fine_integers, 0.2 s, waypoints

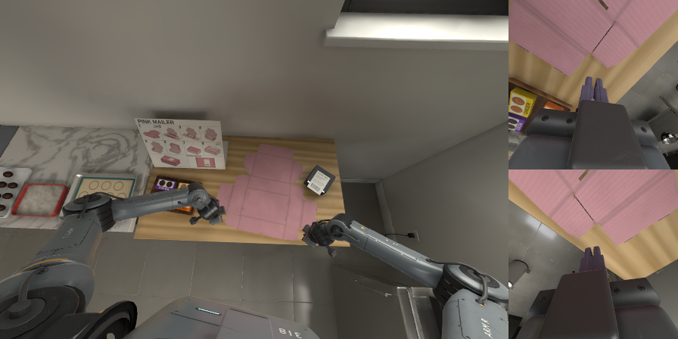R 282 -233 78, 0 0 -100, 88 -47 0, 4. L 283 207 78, 0 1 -100, -89 -46 0, 7. Base. Head 12 69. Camera 215 12 974, 36 8 -93, 21 -98 0
28168,-23279,7820,26915,16122,-16,386,28277,20671,7767,-26847,16230,61,651,0,0,0,2085,11988

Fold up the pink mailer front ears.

28245,-23260,7890,26922,16125,-5,0,28275,20683,7803,-26858,16224,46,31,-13,15,-2,2106,11987
